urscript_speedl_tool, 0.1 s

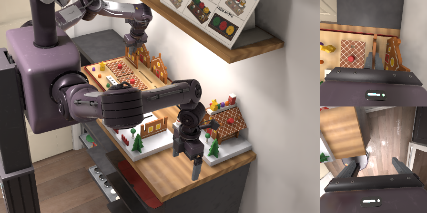R 140 977 1015, 0 100 0, 48 0 -88, 110. L -79 1085 1929, -17 94 29, 85 0 53, 7. Base. Camera 1169, 3 59 80, 100 -6 0

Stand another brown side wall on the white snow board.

speedl(in_tool([0.000, 0.000, 0.000, 0.00, 0.00, 0.00]), a=5) # right
rq_move(0) # right
speedl(in_tool([-0.042, -0.034, -0.075, -0.01, -0.01, 0.10]), a=5) # left
rq_move(255) # left
set_base([0.000, 0.000, 0.00])
